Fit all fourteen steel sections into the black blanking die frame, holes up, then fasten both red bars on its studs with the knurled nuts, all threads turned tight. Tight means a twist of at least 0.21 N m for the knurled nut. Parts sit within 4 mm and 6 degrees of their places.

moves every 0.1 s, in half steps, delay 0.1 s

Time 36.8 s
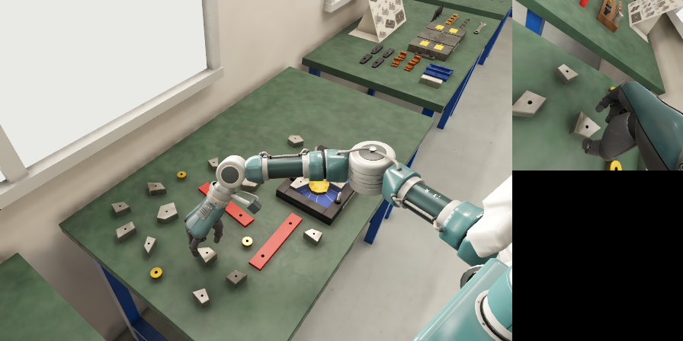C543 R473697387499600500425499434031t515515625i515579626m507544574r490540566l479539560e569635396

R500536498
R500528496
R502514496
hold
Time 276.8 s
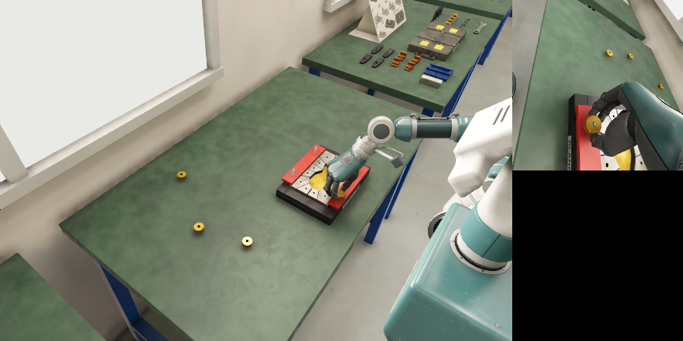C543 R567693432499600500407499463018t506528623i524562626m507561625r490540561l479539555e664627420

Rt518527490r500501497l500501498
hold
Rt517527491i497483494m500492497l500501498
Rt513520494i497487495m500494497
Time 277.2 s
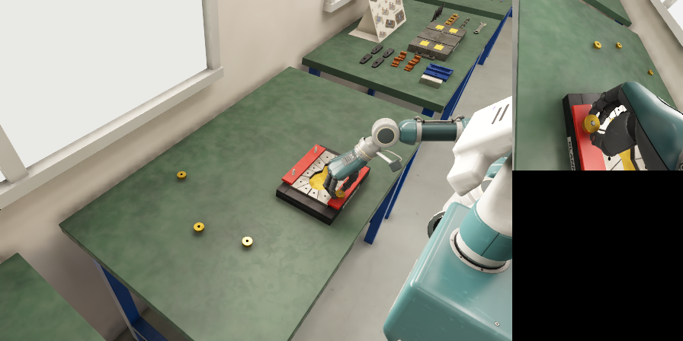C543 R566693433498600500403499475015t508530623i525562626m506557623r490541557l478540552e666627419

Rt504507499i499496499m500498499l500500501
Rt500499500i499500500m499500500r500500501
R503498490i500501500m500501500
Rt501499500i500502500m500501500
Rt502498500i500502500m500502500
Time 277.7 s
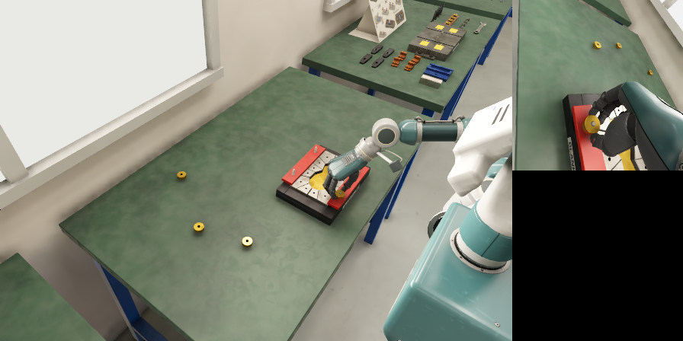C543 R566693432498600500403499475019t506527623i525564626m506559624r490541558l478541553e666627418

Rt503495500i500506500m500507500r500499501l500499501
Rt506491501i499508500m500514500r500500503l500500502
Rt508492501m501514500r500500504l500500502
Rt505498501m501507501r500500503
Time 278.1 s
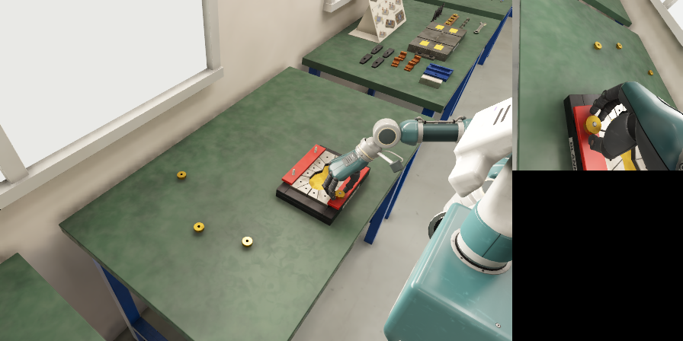C543 R567693432499600500403499475031t510522624i524570626m506567624r490541559l478540554e666627418

R500500498500496500500t502502500m500500501r500500502l500500502
R502500498500484500500r500500502
R504498498502468500500r500500502
R504498500502446500500r500500502l501500502
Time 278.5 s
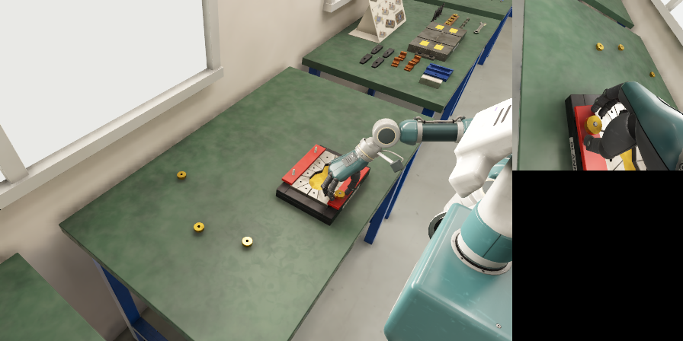C543 R567693431499600500404499471038t515520624i524573626m506573625r490541563l478540556e666627419

R500498498500428500500r500500502
R498500498500418498500
R498500498500420498500t500502501i500495500m500497500l500499502
R498498496500434500500t500504501i500493500m500495500
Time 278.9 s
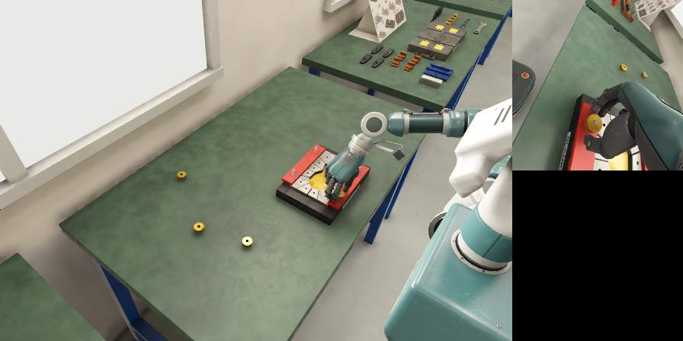C543 R567693432499600501428500431037t515521624i524573626m506573625r490541565l479540558e657626426

R498498494500452500500t500505500i500493500m500495500
R500498494500474500500t500507500i500493500m500495500
Rt500506500i500493500m500495500
Rt500501499i500497499m500495499
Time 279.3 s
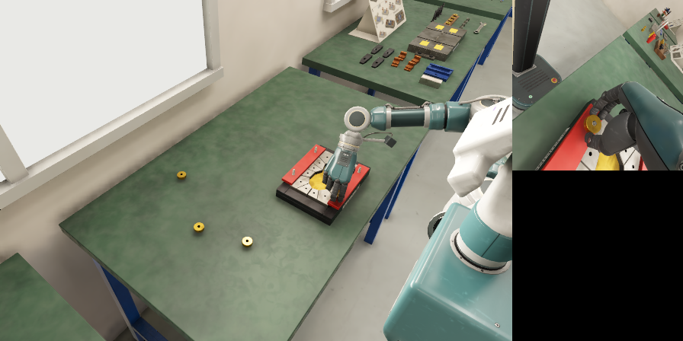C543 R567693431499600500457500410027t515524625i524565626m506567626r490541565l478539560e649624431

Rm500495500
Rt501505499i499495499m501500500
Rt502516497i499490498m500496498r500500499l501500499
Rt502526493i498486496m500492496r500500497l501500497
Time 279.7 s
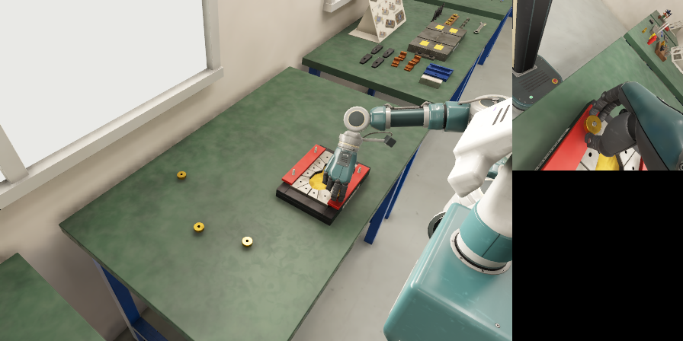C543 R567693431499600500458499409024t515524625i524564626m506563626r490541565l478539560e649624431

R502498498t503529491i497484495m499489495
Rt503529490i497483494m499489495r500500497l501500497
Rt503531489i497482494m499488495r500500497
Rl501500498
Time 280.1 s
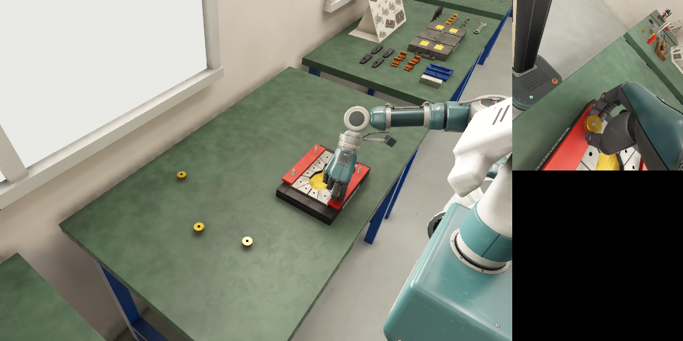C543 R567693431499600500457499410021t515527625i524563626m506562625r490541562l479539557e649625431

Rr500500497l500500498
R502498496502508500500l500500498
R502498496502524500500
R502500496500544500500r500501498l500501498
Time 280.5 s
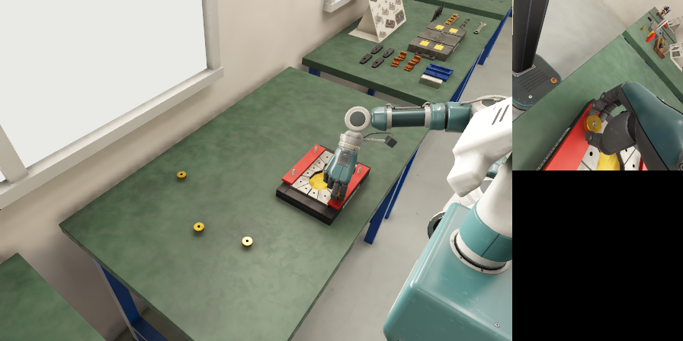C543 R567693431499600501453500411020t514527625i525563626m505562625r490540559l479539554e649625431

R502500496500564500500
R500498496500576500500
R498498498500580502500t511530489m500487494r499501499l500501499
R498498500500572502500
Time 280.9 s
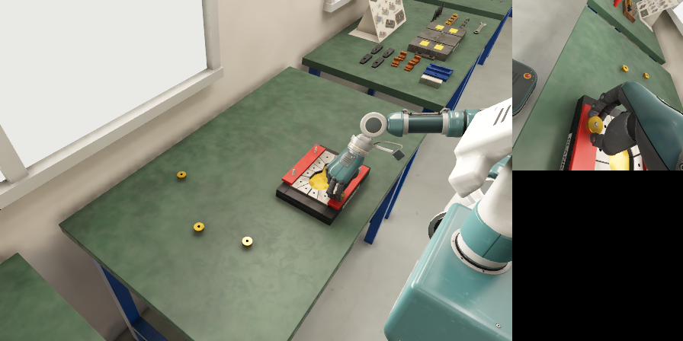C543 R567693431500600500419500441018t505528624i525560626m506564625r490541557l479540552e659626425

R498498500502558502500t518530489m500485493r499501499l500501499
R500498498500538500500t519528490i495484494r500501499
R502496496500518500500t521528490i495484493m499487494
Rt511515497i497492497m499493497
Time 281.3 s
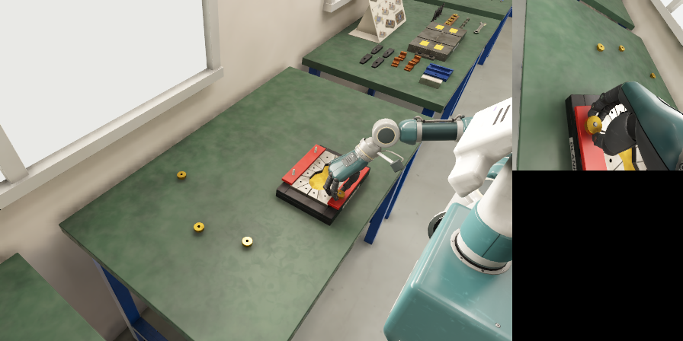C543 R567693432499600500404499473016t504530623i526561626m507562624r490542556l478542551e666626419

R502496496t501500500i501500500m499500500r500499500
Rt500499500i501501500m500501500
Rt501498500i500501500m500501500
Rt502498500i499502500m500501500
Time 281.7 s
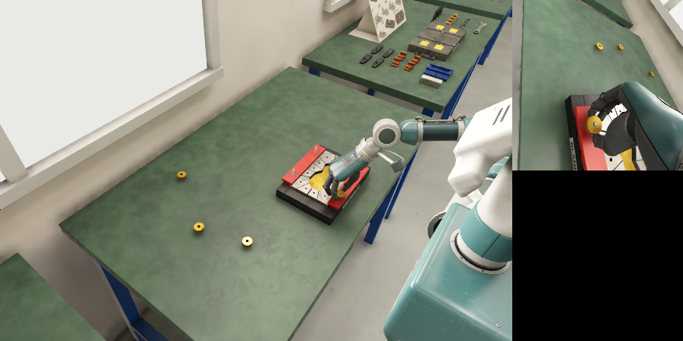C543 R567692431499600500404499474020t502528623i527562626m507564625r490542556l478542551e666626418

Rt501498500i500502500m500502500
Rt506492501i500511499m500509500r500500503l500499501
Rt509492501i498511499m500510500r500499503l501498505
R500498496t508496501i498507499m500505500r500499507l500499504
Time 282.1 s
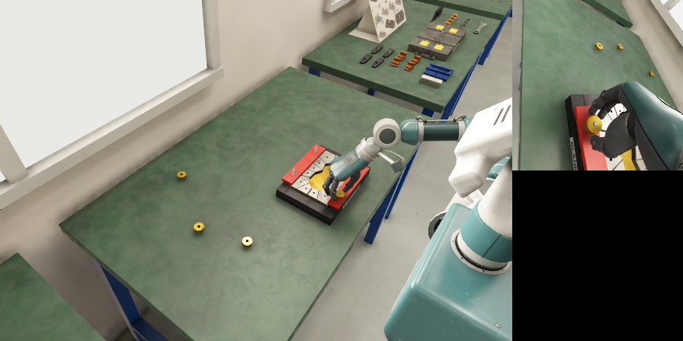C543 R567692431499600500403499474033t507522624i526570626m507571625r490541558l478541552e666626418

Rt505500501i498501500l500499503
R500492498t503501500r500500503l500500502
R500484498r500500502
R496474494500502500500t501496500i500503500m500504500r500500502l501500502
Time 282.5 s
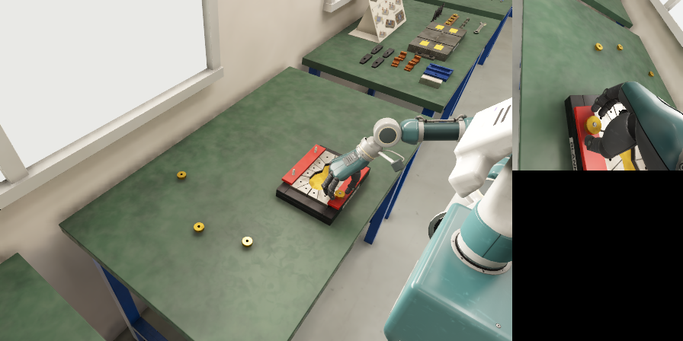C543 R567691431499600500403499474038t514521624i524573625m507573625r490540563l478540556e666626418

R489466491500504500500t501496500r500500502
R473468486502510500500i500503500l500500502
R452482475502520500500r500500501l500500502
R430494464500530500500
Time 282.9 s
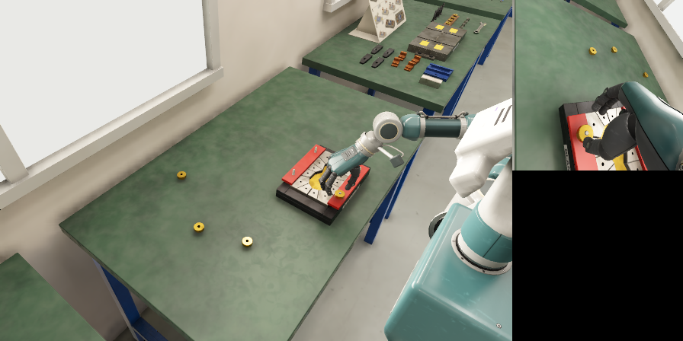C543 R563685430499600501402499479045t515517624i524576625m507577625r490540565l478540558e666626419

R415498457500536500500
R407498454500538500500
R405498450500540500500e404494562
R405500450500542500500e386490561
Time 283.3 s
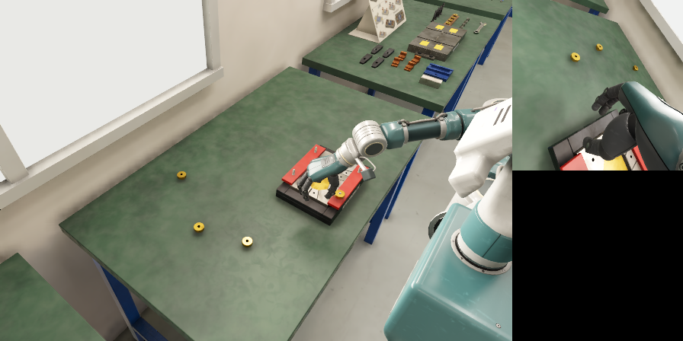C543 R546685421500600501400500504045t515517624i524577625m507577625r490540566l479539559e653625428

R405498452500542502500e373492552
R405500452500542502500e363498545
R405502450500540502500e350502532
R405510450500540500500e343506520
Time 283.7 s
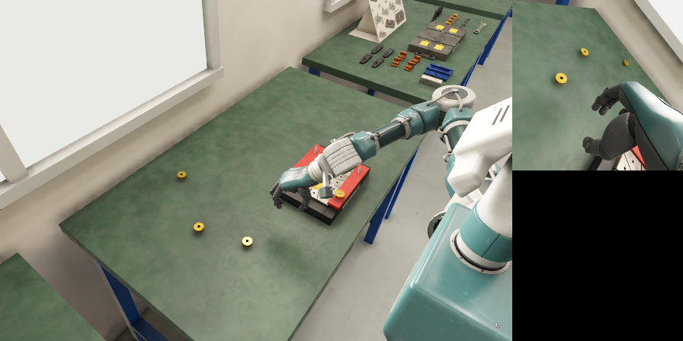C543 R526686412500600500406500533045t515517624i524577625m507577625r490540566l479539559e627624440

R407522452500542500500
R411536454500540500500
R419546457502536502500
R436544464502528502500
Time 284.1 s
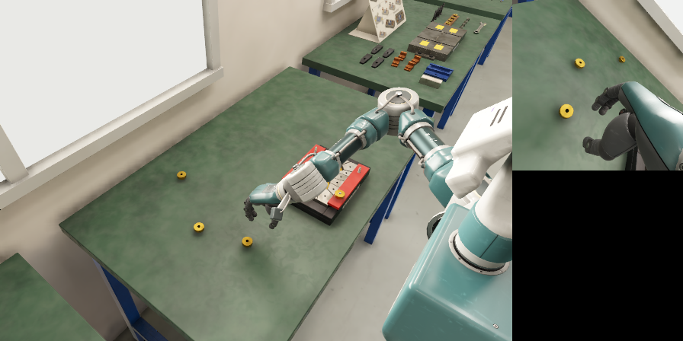C543 R507691402501600500418501558045t515517624i524577625m507577625r490540566l479539559e594627441

R456532475500518502500
R477516485500510500500e465508488
R494506494
hold
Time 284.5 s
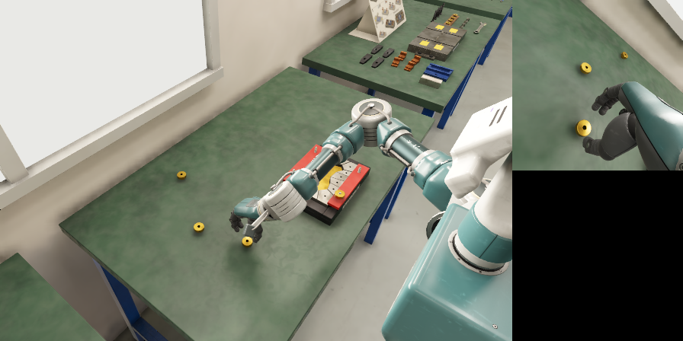C543 R499697398500600500426500567045t515517624i524577625m507577625r490540566l479539559e578633437

R500500498
hold
R500504496
R502512496
R502524496
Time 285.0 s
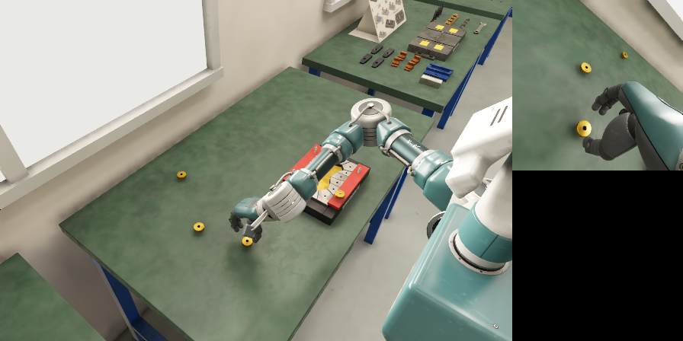C543 R499698398500600500426500567045t515517624i524577625m507577625r490540566l479539559e578632436

R500534496
R502538496
R502532498500500502500
R500518498
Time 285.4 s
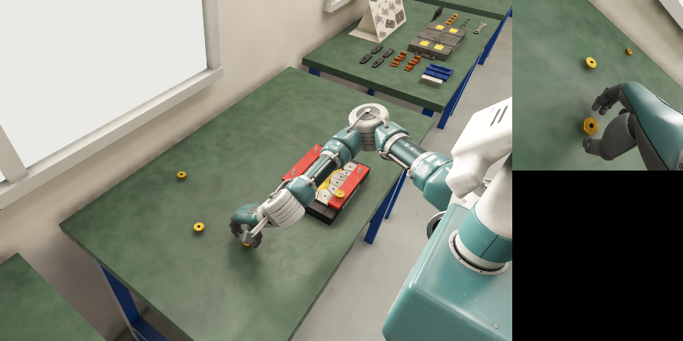C543 R499704398500600500426500567045t515517624i524577625m507577625r490540566l479539559e577636436

R500506498
hold
Rt500503500i500497500m500497500
Rt500505500i500495500m500495500
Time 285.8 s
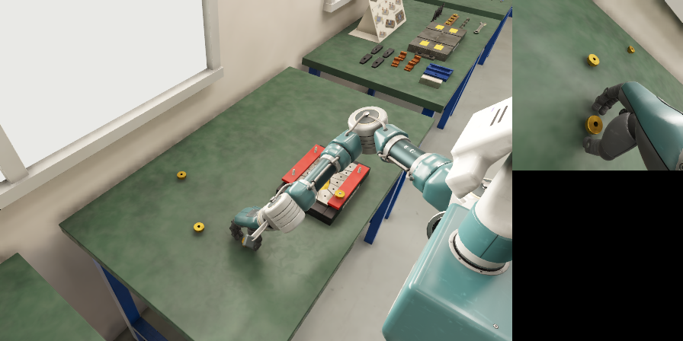C543 R499706398499600500426500567045t515517624i524577625m507577625r490540566l479539559e578638436

Ri500495500m500495500
Rt500504500i500495500m500495500
Rt500503500i500495500m500495500
Rt500503500i500495500m500495500
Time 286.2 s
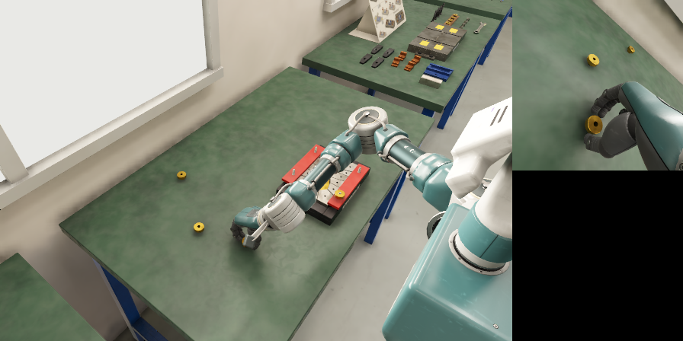C543 R499706398499600500426500567033t515522624i524570625m507571625r490540566l479539559e578638436

Rt500504500i500495500m500495500
Rt500504500i500495500m500495500
Rt500501500i500495500m500495500
Rt500501500i500499500m500499500
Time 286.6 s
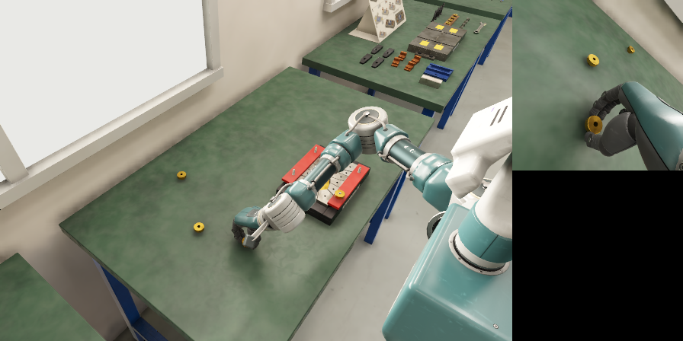C543 R499706398499600500426500567025t515525624i524564626m507565626r490540566l479539559e578638436

Rt501511498i499496499m499496498r500500499l500500499
Rt502522494i499492497m499492496r500500497l500500497
Rt502527491i498488496m499488495l501500497
Rr500500497
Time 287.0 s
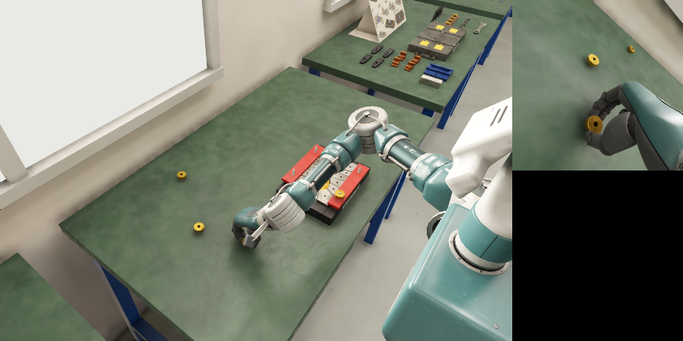C543 R499706398499600500426500567022t516527624i524563625m506565625r490540564l478540557e578638436

Ri498487496m500487495r500500497l501501498
Rl500500498
Rr500500497l500500498
Rl500500498
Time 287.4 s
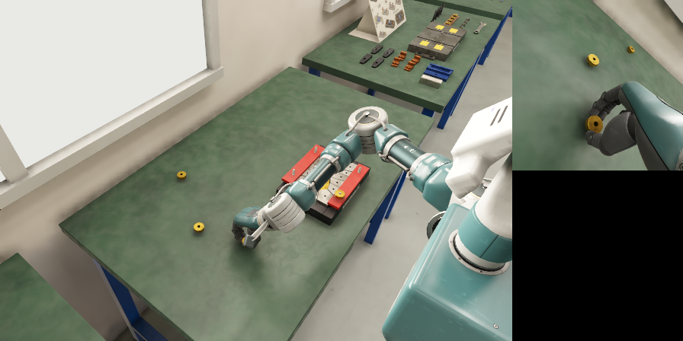C543 R499706398499600500426500567021t515527624i524563626m506565625r490540561l479540555e578638436

R502492498r500501497l500501498
R502482502500502500500
R509464511500508500500e510476507
R518448525500514500500m499486494r499501498l500501498e519464511
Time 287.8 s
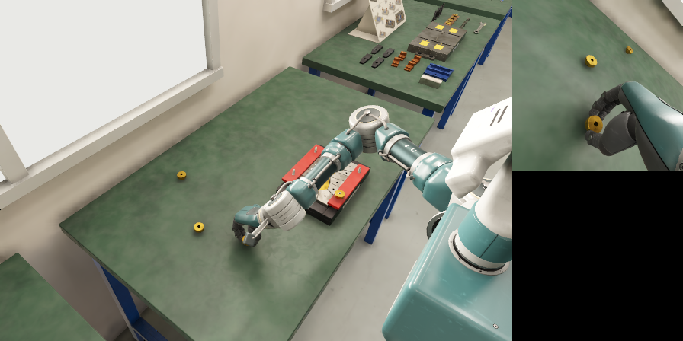C543 R499704399499600500427500568021t515527624i524563626m507565625r490541558l479541553e578637436

R529434542502522500500
R538428558500528500500
R542432567500532498500r500502499
R547444573500536498500
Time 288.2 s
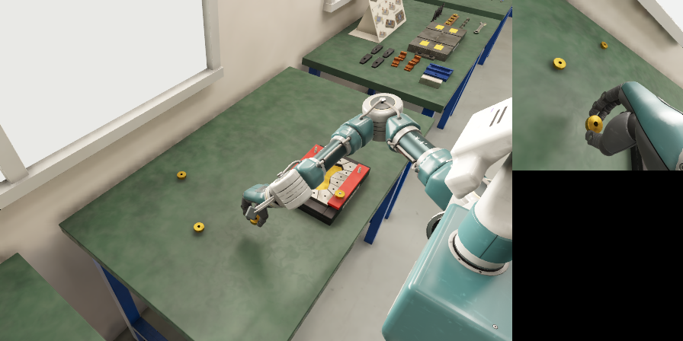C543 R506691409499600500439500579021t515527624i524563626m506565625r490542556l478542551e585630439

R547462573500538498500e555478513
R547478575500538500500e553482509
R547490575502536500500
R549496575502536500500
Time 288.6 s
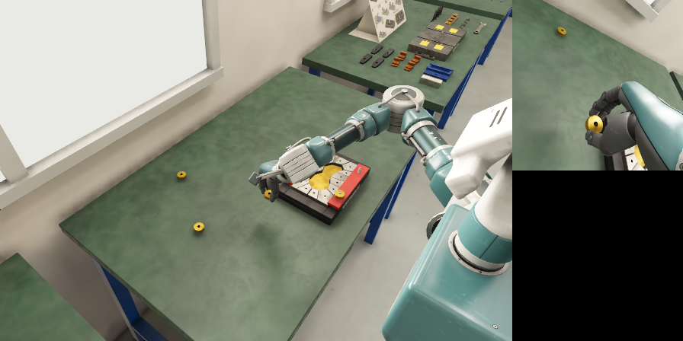C543 R515684425499600499462500593021t515527624i524563626m506565625r490543556l478542551e596625441

R549500573500538498500
R549498573500538498500
R547498573502536500500
R547498573502536500500e536496500
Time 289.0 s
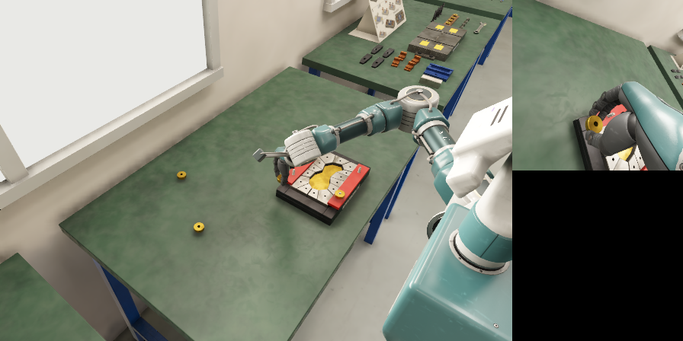C543 R525684441500600499488501599021t515527624i524563626m506565625r490543556l478542551e606626442

R542500565502532500500e530492500
R535500552500526500500
R524502535500520500500
R515500521500512500500
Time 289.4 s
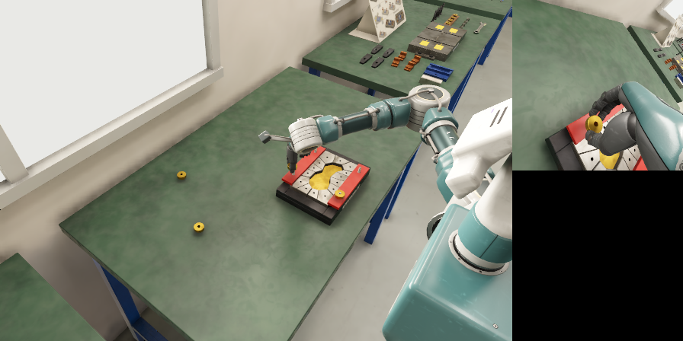C543 R534684454499600499510501600021t515527624i524563626m506565625r490543556l478542551e612625442

R507500510
R502500502502502500500
hold
hold
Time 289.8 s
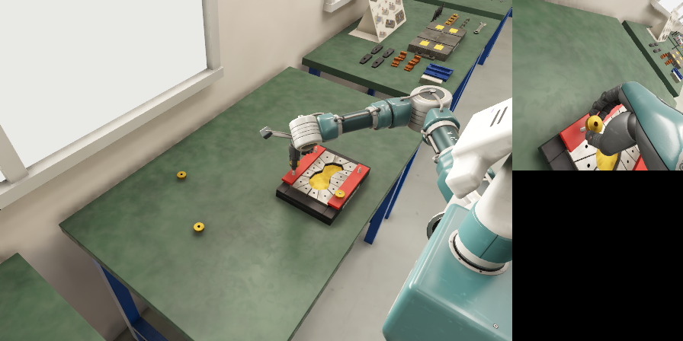C543 R535685456499600500514500599021t515527624i524563626m506565625r490543556l478542551e613625442

hold
hold
R498502494
R496506494
R498510496
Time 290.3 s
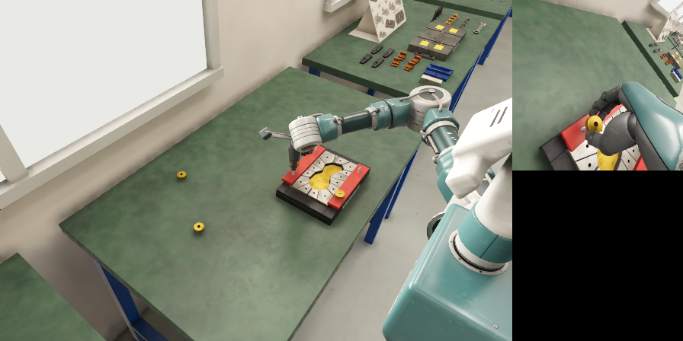C543 R534685456499600500513500599021t515527624i524563626m506565625r490543556l478542551e613626442

R500510498i497486495
R500508496
R500506496
R500504496
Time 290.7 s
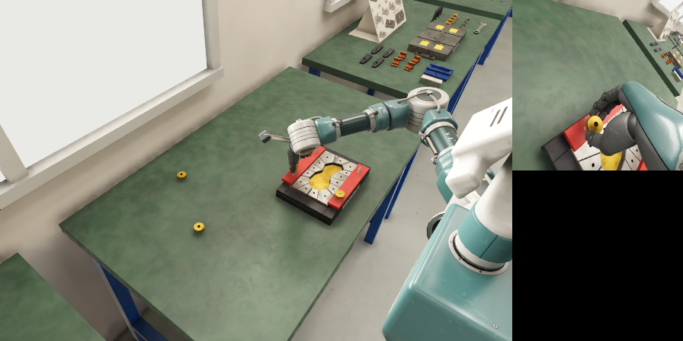C543 R534687456499600500514500599021t515527624i523563625m506564625r490543556l478542551e612627442

R502504498
R502504498
hold
hold
R500500500
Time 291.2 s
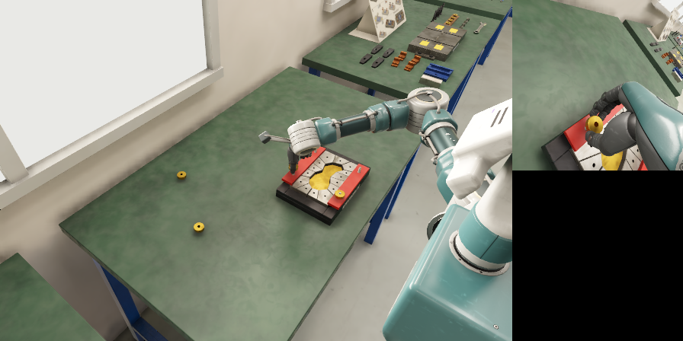C543 R534688456499600500513500599021t515527624i523563625m506564625r490543556l478542551e612627442

R498498500
hold
R498500498
R498502498
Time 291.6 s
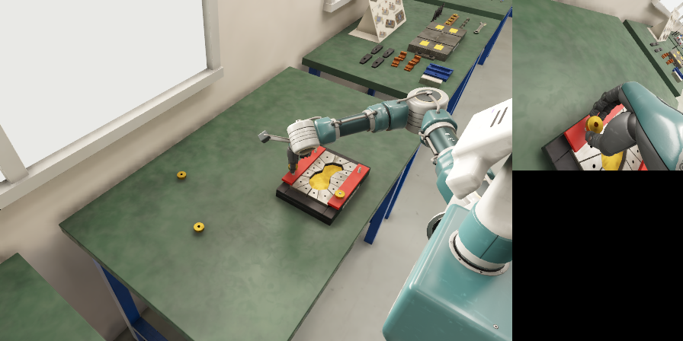C543 R534688456500600500513500599021t515527624i523562625m506564625r490543556l478542551e612627442

R498502500
R498500498i499487496m500488496
R500500494
R501502492
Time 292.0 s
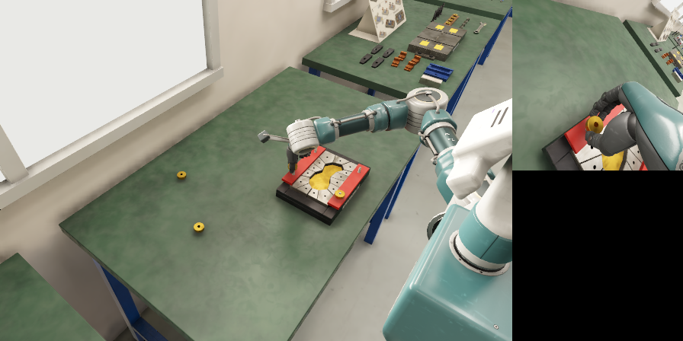C543 R533688457500600500514500599021t515527624i523562625m506564625r490543556l478542551e612627442

R504502494
R506502498
hold
R502502500
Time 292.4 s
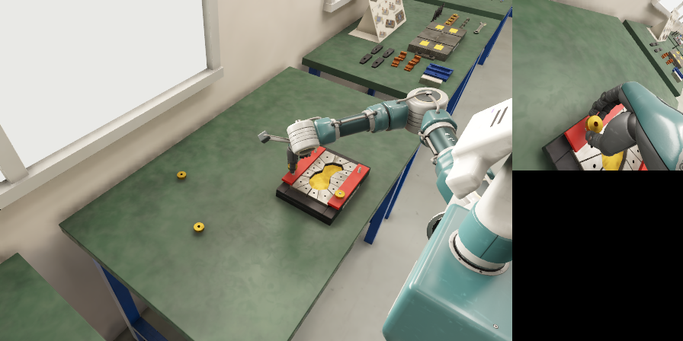C543 R534688456499600500514500599021t515527624i524563625m507565626r490543556l478542551e612627442

R500502502
hold
R498504498
R500506496
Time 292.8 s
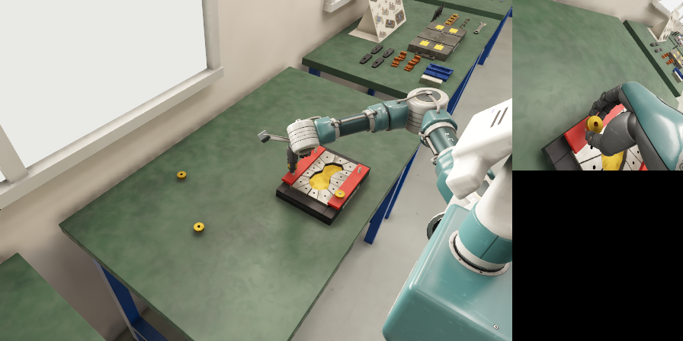C543 R534688457499600500513500599021t515527624i524562625m507564626r490543556l478542551e612627442

R502508496
hold
R502508496
hold
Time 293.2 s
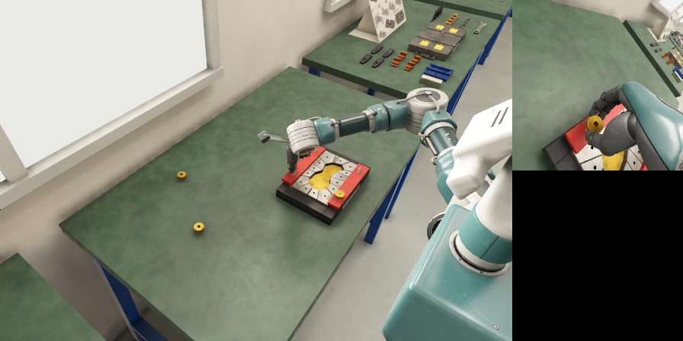C543 R533688457499600500513500599021t515527624i524562625m507564625r490543556l478542551e612627442

hold
R504504496
R504500496
R502494496
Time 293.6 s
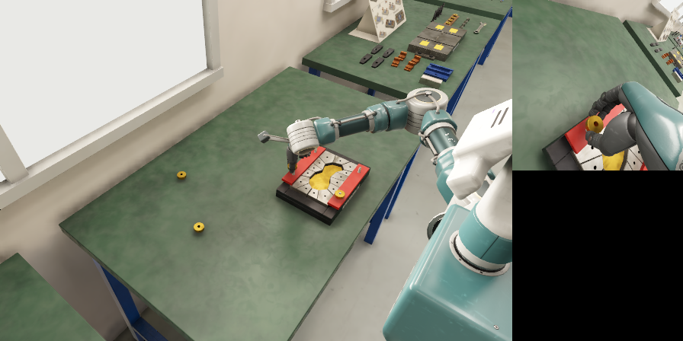C543 R533688457499600500514500599021t515527624i524562625m507564625r490543556l478542551e612627442

R502490496
R500488496
R500488496500500500500t504525492i497487495m499486494
R500490496
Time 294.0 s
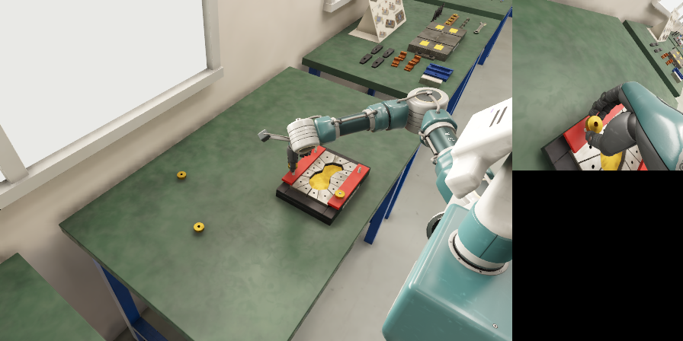C543 R534687456500600500513500599021t515527624i524562626m507565626r490543556l478542551e612627442

hold
R502498498
hold
hold
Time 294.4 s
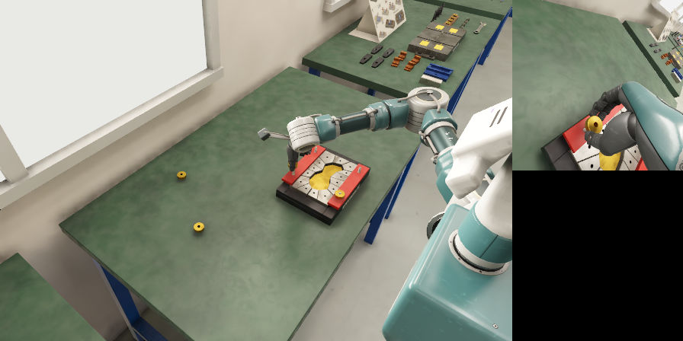C543 R534686456500600500513500599021t516527624i523562625m506564625r490543556l478542551e612626442

R500506498
R502512498500500498500
R502512498
R500506498
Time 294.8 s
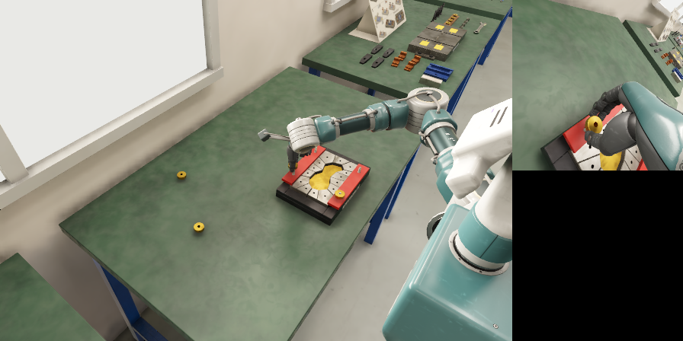C543 R534687457500600500513500599021t516527624i523562625m506564625r490543556l478542551e612627442

R498502498t501526492m499488495
R496502500
R498502496
R500502494
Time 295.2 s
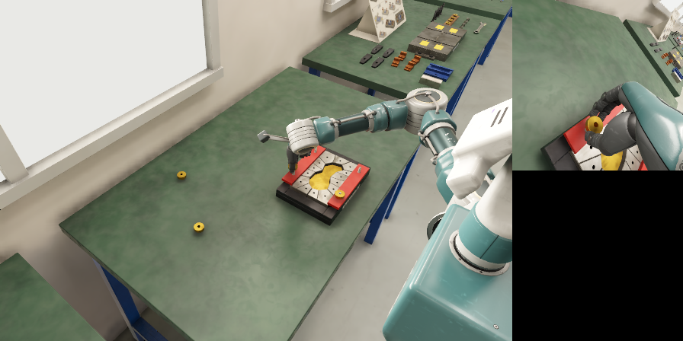C543 R534688457500600500513500599021t515526624i523562625m506563625r490543556l478542551e612627442

R503502492
R505502492
R506502496
R506502500
